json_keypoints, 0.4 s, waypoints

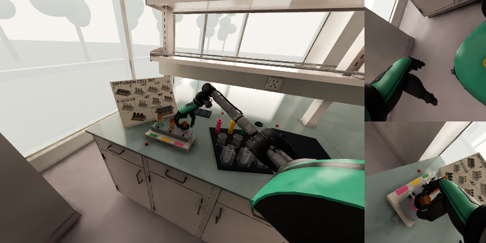R 571 -368 965, 0 0 -100, 53 85 0, 54, tips 15 12 124, 24 81 125, 6 81 126, -9 41 64, -21 39 56. L 131 312 419, -13 16 -98, -99 7 14, 96, tips 15 12 123, 21 -106 124, 4 -106 125, -13 -107 122, -28 -104 102. Base. Head -32 28. Camera 122 -49 1342, 70 -47 -54, -53 -85 5
{"right": {"points": [570.7, -367.7, 1084.6, 551.4, -399.2, 964.5, 590.4, -336.2, 964.6], "thumb": [15.1, 11.9, 124.4], "index": [24.0, 80.7, 125.4], "middle": [5.7, 81.4, 125.5], "ring": [-9.5, 40.5, 63.6], "little": [-21.3, 39.4, 56.1]}, "left": {"points": [146.8, 293.0, 536.1, 73.7, 316.2, 427.1, 188.3, 308.6, 410.5], "thumb": [15.0, 12.0, 123.1], "index": [21.1, -105.7, 124.2], "middle": [4.0, -106.2, 125.3], "ring": [-12.5, -106.9, 121.5], "little": [-28.1, -104.4, 102.2]}, "base": [0.0, 0.0, 0.000], "head": [-0.558, 0.490]}

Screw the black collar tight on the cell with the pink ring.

{"right": {"points": [569.4, -367.3, 1085.1, 571.5, -404.4, 965.1, 569.3, -330.5, 965.1], "thumb": [15.1, 11.6, 124.4], "index": [24.0, 80.6, 125.4], "middle": [5.7, 81.7, 125.5], "ring": [-10.4, 40.3, 66.0], "little": [-21.4, 39.3, 58.4]}, "left": {"points": [146.9, 293.0, 536.1, 73.8, 316.1, 427.0, 188.4, 308.5, 410.4]}}
